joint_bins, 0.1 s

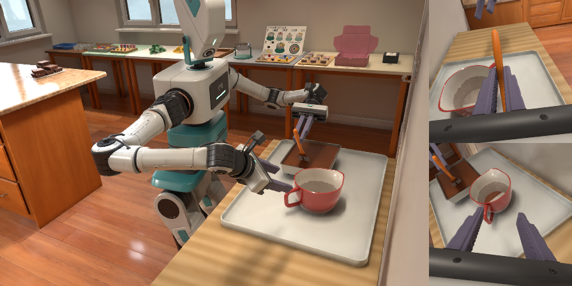R joints 106 96 -101 102 -44 64 -36, 446 -356 225, 41 70 -58, 64 -68 -36, 60. L joints 52 30 -45 95 -69 68 -54, 451 -40 204, -14 -92 -37, -99 15 0, 12. Torso joints 372. Base. Camera 596 -1194 762, -34 83 -44, 94 35 -7

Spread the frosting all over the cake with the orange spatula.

128 128 128 128 128 128 128 119 124 122 129 125 131 124 123 0 128 128 128 128
